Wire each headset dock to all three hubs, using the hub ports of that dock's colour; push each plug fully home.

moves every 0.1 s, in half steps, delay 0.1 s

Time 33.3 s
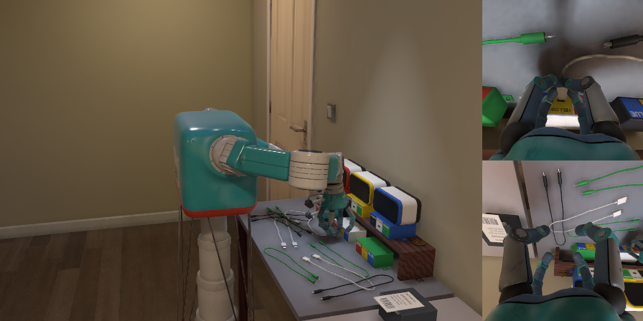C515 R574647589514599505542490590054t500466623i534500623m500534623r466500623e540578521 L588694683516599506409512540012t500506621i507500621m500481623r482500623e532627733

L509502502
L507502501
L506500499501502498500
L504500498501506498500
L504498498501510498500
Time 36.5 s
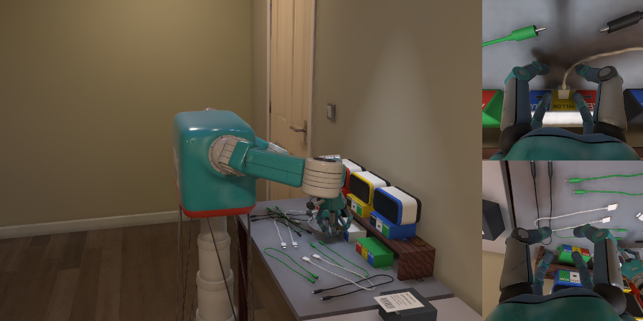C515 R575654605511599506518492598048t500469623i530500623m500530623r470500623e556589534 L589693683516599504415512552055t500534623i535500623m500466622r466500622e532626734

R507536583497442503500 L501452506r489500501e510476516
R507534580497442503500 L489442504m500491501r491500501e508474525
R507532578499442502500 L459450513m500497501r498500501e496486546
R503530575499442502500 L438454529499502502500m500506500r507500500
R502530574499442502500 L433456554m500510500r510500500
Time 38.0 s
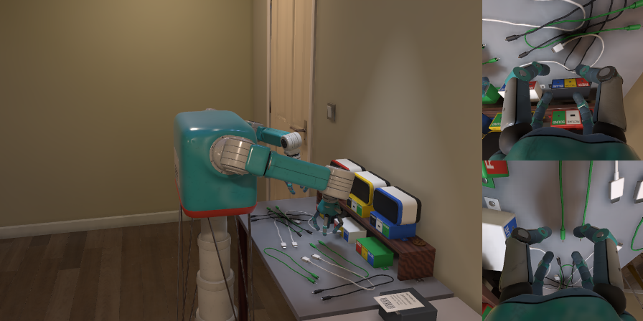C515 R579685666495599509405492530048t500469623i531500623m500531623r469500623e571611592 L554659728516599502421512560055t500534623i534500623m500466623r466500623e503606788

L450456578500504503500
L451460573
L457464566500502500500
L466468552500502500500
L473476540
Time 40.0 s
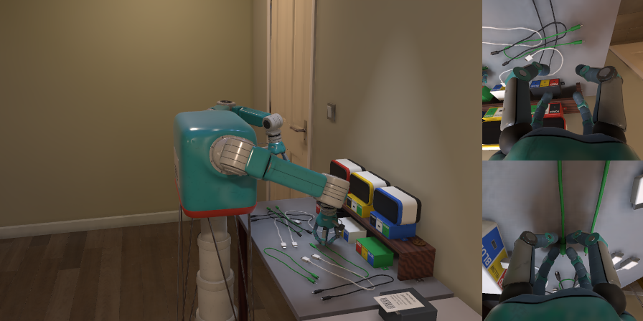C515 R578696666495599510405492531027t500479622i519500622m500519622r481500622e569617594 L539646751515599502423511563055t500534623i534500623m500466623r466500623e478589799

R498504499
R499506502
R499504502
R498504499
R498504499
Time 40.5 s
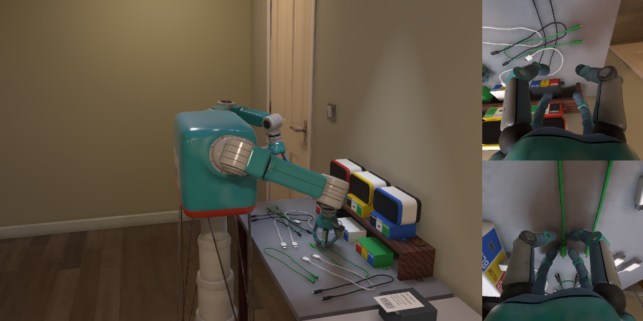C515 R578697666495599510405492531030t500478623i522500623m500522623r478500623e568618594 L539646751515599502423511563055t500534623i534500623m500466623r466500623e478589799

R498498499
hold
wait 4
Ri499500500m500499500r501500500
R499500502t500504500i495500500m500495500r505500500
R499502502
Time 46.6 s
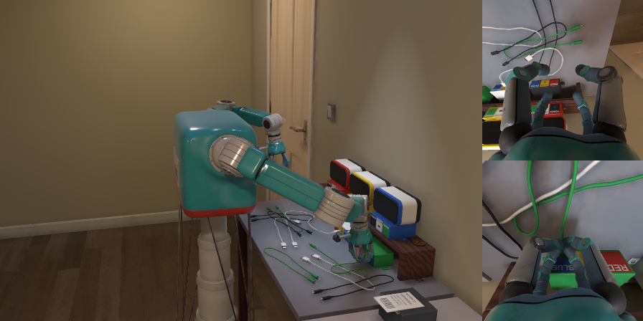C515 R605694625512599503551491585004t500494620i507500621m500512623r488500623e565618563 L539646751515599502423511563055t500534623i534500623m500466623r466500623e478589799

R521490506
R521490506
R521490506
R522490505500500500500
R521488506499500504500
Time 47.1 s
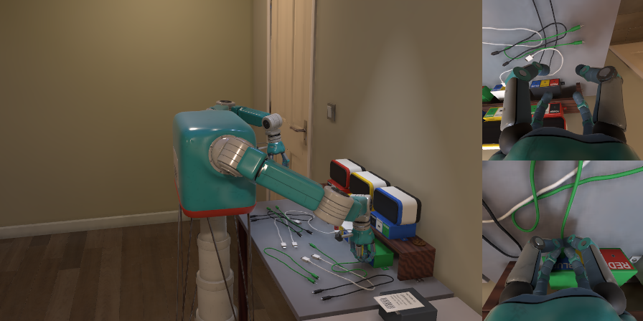C515 R606694625510599503551493585004t500494620i507500621m500511622r488500623e565618565 L539646751515599502423511563055t500534623i534500623m500466623r466500623e478588799

R515488504
R507488501
R506490502
R506490502
hold
hold
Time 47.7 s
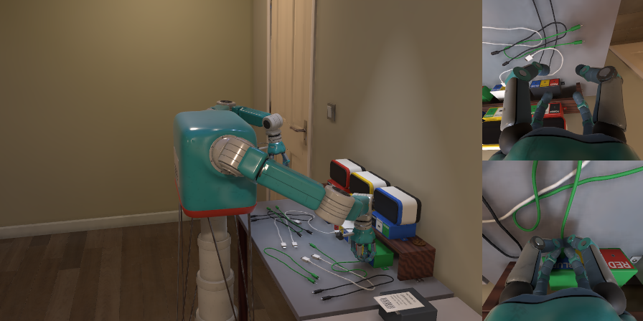C515 R606694625508600502552494585004t500494620i507500621m500511622r488500623e566618565 L539646751515599502423511563055t500534623i534500623m500466623r466500623e478589799

R500498500500500500500
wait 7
R500496500t500524479i463500460m500460459r540500459
R502494501t500512489i476500478m500472476r528500476
R504490501501498498500t500487501i505500497m500502496r499500496
R506490502t500473504i528500502m500523501r477500501
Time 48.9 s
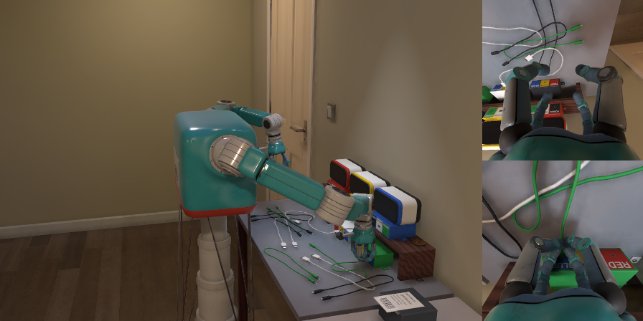C515 R606694625508600502552494585005t500493619i507500621m500512622r488500623e566618565 L539646751515599502423511563055t500534623i534500623m500466623r466500623e478589799

Rt500470504i532500502m500527501r473500501
Rt500478502i528500503m500530501r470500501
Rt500491500i513500500m500528500r472500500
R515494504t500498500i503500500m500528500r481500498
Rm500531501r498500500
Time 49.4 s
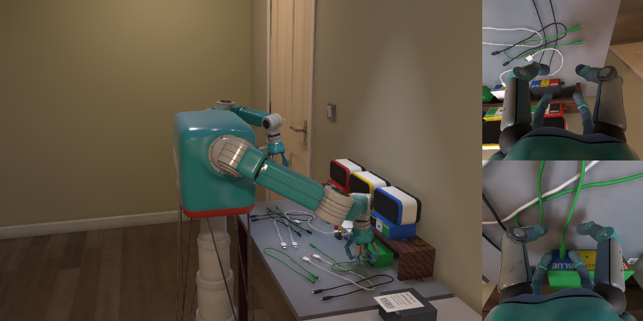C515 R604693625508600503550493586048t500462623i538500623m500524620r455500622e565618564 L539646751515599502423511563055t500534623i534500623m500466623r466500623e478589799

Rm500532501r507500501
Rm500533500
R515492510m500534500r506500501
Rm500534499
R515490510m500534498r502500500
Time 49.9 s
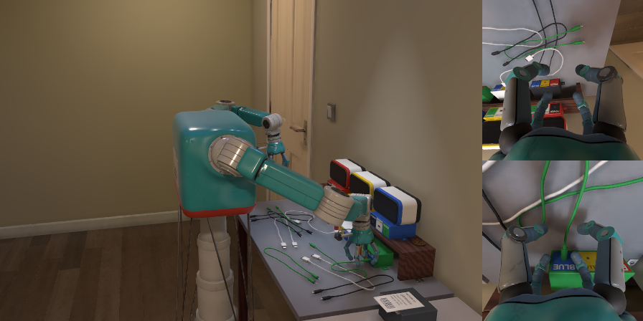C515 R604693624508600503549493587055t500463623i537500623m500531622r462500623e565618563 L539646751515599502423511563055t500534623i534500623m500466623r466500623e478589799

R512486510m500534498
R511476509
R508464506m500530497
R502448504
R490444500500496500500m500521497
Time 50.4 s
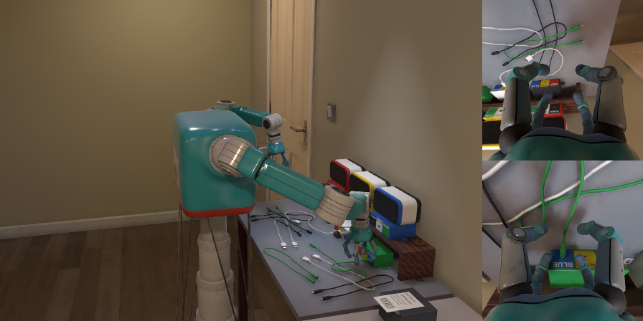C515 R603689625509600503549493587071t500463623i537500623m500547623r463500623e566615561 L539646751515599502423511563055t500534623i534500623m500466623r466500623e478588799

R471460497499470502500m500513498
R456480497497448503500m500487502
R455490505497438503500m500477502
R461496510497436503500m500477502
R467498512497434503500
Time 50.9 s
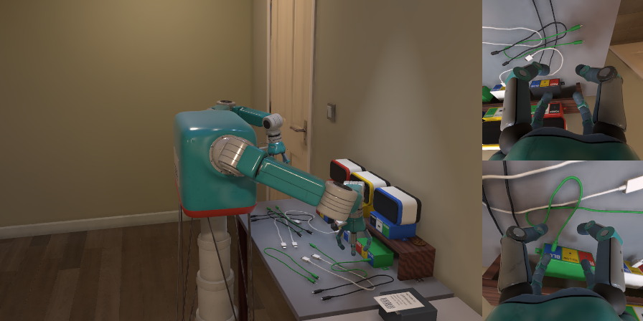C515 R594682625506600504513495599071t500463623i537500623m500547623r463500623e566611557 L539646751515599502423511563055t500534623i534500623m500466623r466500623e478589799

R467498512500434503500
R469498513500436503500e504488501
R470498512500436503500
R471498513502434501500
R471498513502434501500
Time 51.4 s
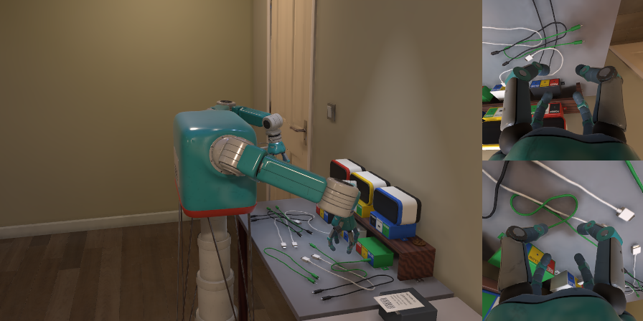C515 R585682629500600506448495585061t500463623i537500623m500538624r463500623e567609559 L539646751515599502423511563055t500534623i534500623m500466623r466500623e478589799

R471498513502436501500
R470498514504436501500
R470500514504436501500
R469500513504434501500
R466502516504434501500
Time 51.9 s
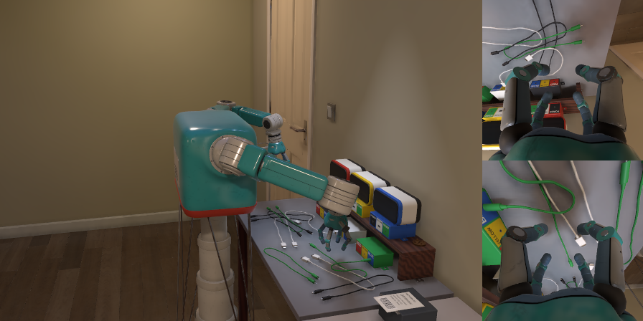C515 R578683633495600507411493545061t500463623i537500623m500538624r463500623e568609561 L539646751515599502423511563055t500534623i534500623m500466623r466500623e478589799

R465508518504438501500
R471518513506448499500
R481526508506460499500
R489518504503478500500
hold
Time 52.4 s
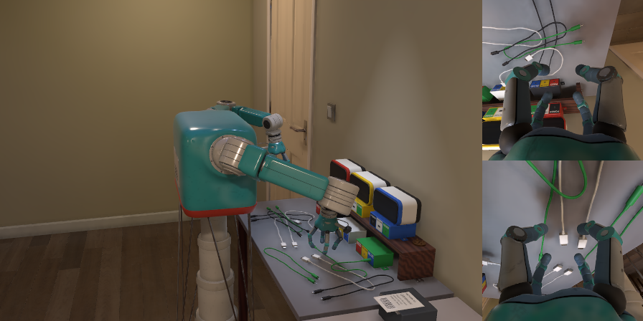C515 R571687636491599509400492497061t500463623i537500623m500538624r463500623e568611563 L539646751515599502423511563055t500534623i534500623m500466623r466500623e478589799

hold
hold
R495520503498500499500t500505500i495500500m500494499r505500500
R490542510e499520523
R488540508t500505500m500495500r505500500e498520519
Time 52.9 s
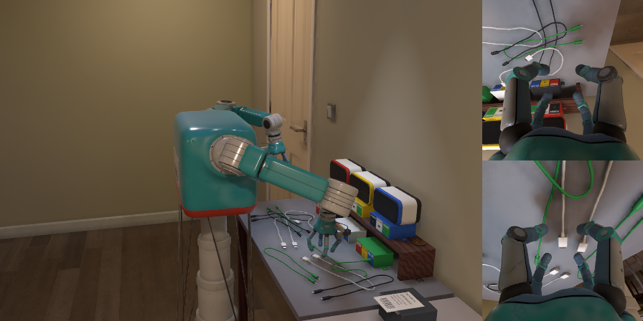C515 R570692637492599508400492497054t500466623i534500623m500534623r466500623e568613566 L539646751515599502423511563055t500534623i534500623m500466623r466500623e478589799

R496526502t500505500i496500500m500496500r505500500
R498518499500500500500t500505500i496500500m500496500r505500500
R500512500t500505500i496500500m500495500r505500500
R500506500t500505500i496500500m500495500r505500500
Rt500505500i496500500m500495500r505500500
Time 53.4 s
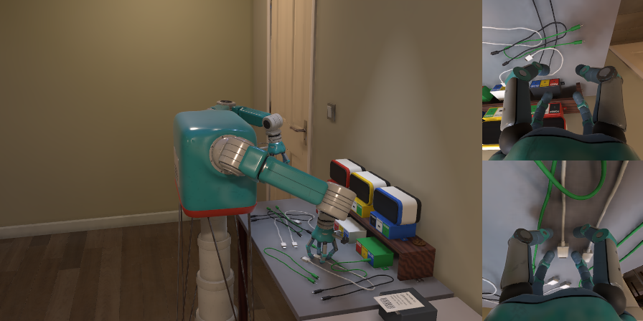C515 R570697638492599508400492497041t500473623i529500623m500528623r473500623e567616567 L539646751515599502423511563055t500534623i534500623m500466623r466500623e478588799

Rt500505500i496500500m500495500r505500500
Rt500505500i496500500m500495500r505500500
R497500500t500504500i496500500m500495500r505500500
R497502500t500504500i496500500m500495500r505500500
Rt500504500i496500500m500495500r505500500
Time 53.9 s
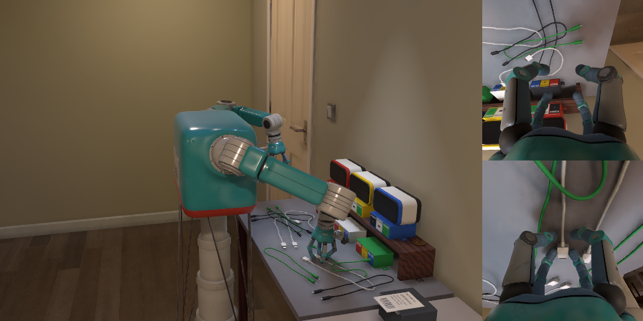C515 R570698638492599507400492497028t500480623i523500623m500522623r479500623e567616567 L539646751515599502423511563055t500534623i534500623m500466623r466500623e478588799

R498504499t500504501i496500501m500501500r500500499
Rt500504500i496500500r499500499
Rt500504500i496500500m500501499
Rt500505500i495500500
Rt500504500
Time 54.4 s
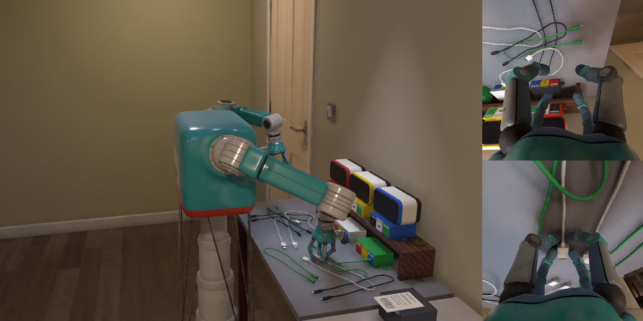C515 R570698637492599507400492497022t500487623i517500623m500523623r478500623e567616567 L539646751515599502423511563055t500534623i534500623m500466623r466500623e478588799

Rt500504500i496500500
R497502500t500504500i496500500r499500500
R497500500t500504500i496500500
Rt500499500i496500500
Ri496500500
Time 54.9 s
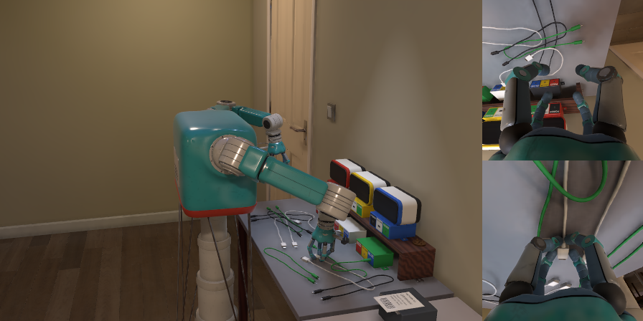C515 R570698637492599507400492497018t500491623i513500623m500523623r478500623e567616567 L539646751515599502423511563055t500534623i534500623m500466623r466500623e478588799

Ri495500500
R497500500
Ri495500500
Ri495500500
Ri494500499
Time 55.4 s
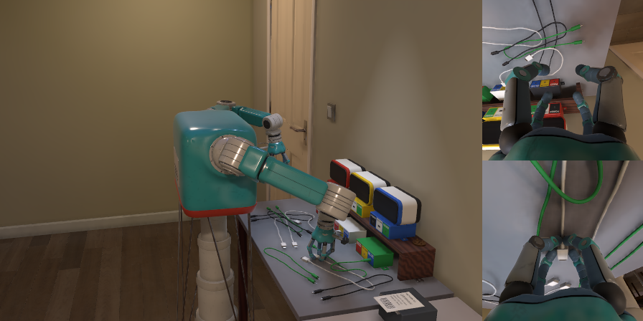C515 R570698637492599507400492497020t500490623i509500624m500523623r477500623e567616567 L539646751515599502423511563055t500534623i534500623m500466623r466500623e478588799

Rt500499500i494500500
R499500502i492500501
Ri492500501
Rt500501500i492500499m500499500r501500500
Rt500513493i479500482m500480491r520500491
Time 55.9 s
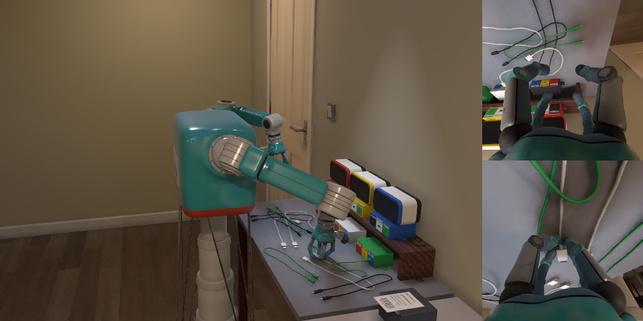C515 R570697637492599507400492497021t500488623i503500626m500523623r476500623e567616567 L539646751515599502423511563055t500534623i534500623m500466623r466500623e478588799

Rt500525482i466500461m500465476r537500476
Rt500530473i460500446m500460465r544500462
Rt500528475i464500454m500465468
Rt500517485i489500490m500466470
R498498499t500504498i509500519
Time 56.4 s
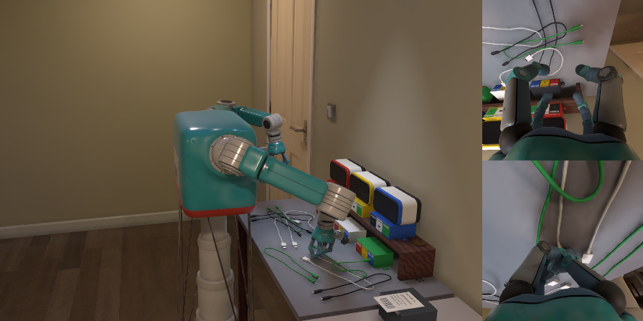C515 R570698637492599507400492497000t500514604i466500587m500512619r476500622e567616567 L539646751515599502423511563055t500534623i534500623m500466623r466500623e478588799

Rt500499503r545500463
Ri507500513
Ri498500497m500467469
Rt500500502i497500494m500468471r544500465
R498494499t500496506i502500501m500473479r539500474
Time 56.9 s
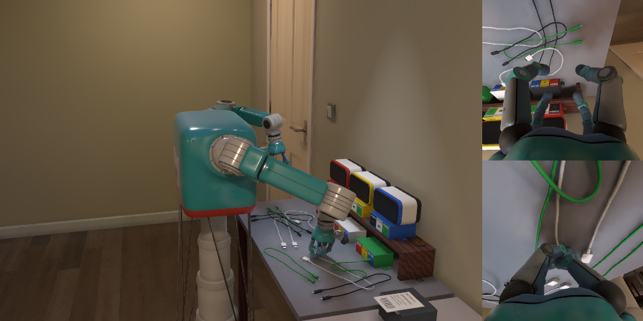C515 R570698637492599508400492497000t500513606i471500599m500512620r477500622e567616567 L539646751515599502423511563055t500534623i534500623m500466623r466500623e478588799

R498488499t500492509i509500510m500480487r532500482
R500476500t500488511i515500515m500488492r524500489
R499462502t500484513i520500518m500496497r514500495
R499468502t500482513i523500518m500503500r505500499
Rm500502500
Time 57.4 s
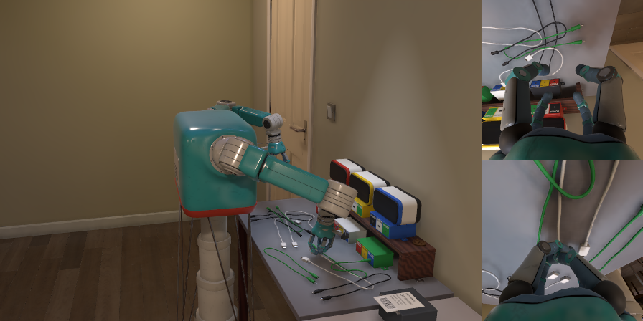C515 R570692637492599508400492497005t500497619i486500614m500516621r478500623e568613566 L539646751515599502423511563055t500534623i534500623m500466623r466500623e478588799

R498496499t500501499i503500502m500492496r514500494
Rt500499500i507500505m500499500r504500499
hold
Rr503500499
hold
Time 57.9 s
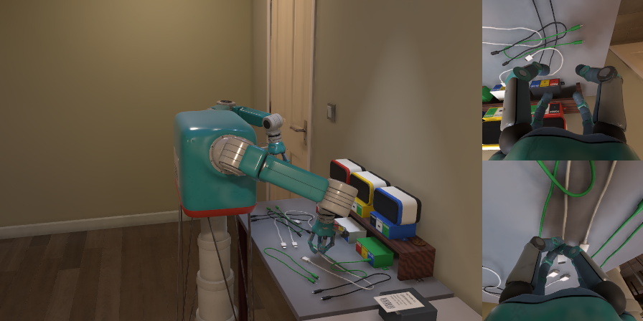C515 R570692637492599507400492497014t500491622i492500619m500519622r480500623e568613566 L539646751515599502423511563055t500534623i534500623m500466623r466500623e478588799

R500502500i505500503
R500520500
R497534500
R497522500t500502499
hold
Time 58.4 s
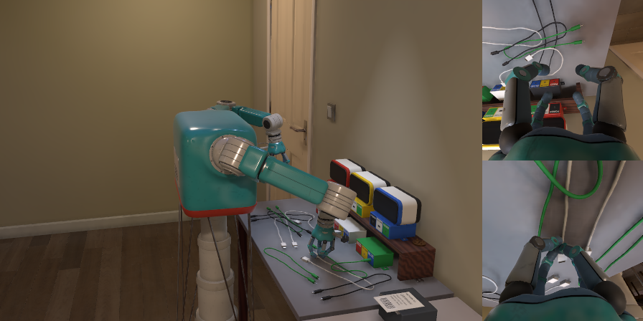C515 R570697637492599507400492497014t500491622i492500619m500519622r480500623e567616567 L539646751515599502423511563055t500534623i534500623m500466623r466500623e478588799

R498500499
hold
hold
Rt500501499m500499499
R500498500t500495500i514500505m500503500r498500499
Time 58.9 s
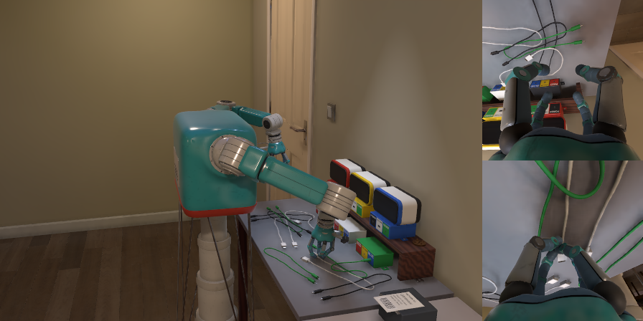C515 R570697637492599508400492497014t500491622i492500619m500519622r480500623e567616567 L539646751515599502423511563055t500534623i534500623m500466623r466500623e478588799

R500496500t500482501i531500506m500512501r490500500
R498494499t500476501i539500504m500517501r484500501
R498488499t500479500i534500501
R500482500
R500478500
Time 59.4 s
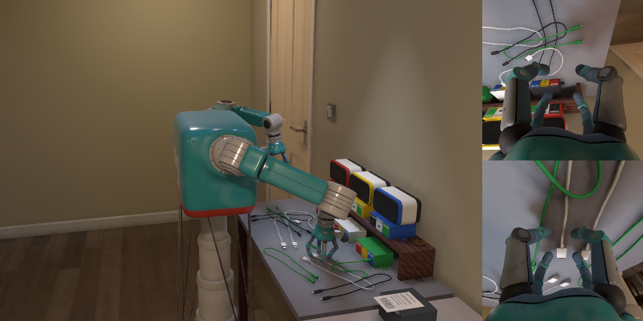C515 R570695637492599507400492497056t500465623i532500623m500535623r466500623e567615566 L539646751515599502423511563055t500534623i534500623m500466623r466500623e478588799

R500478500r498500500
R497480500
R497480500
R498480499
R498480499
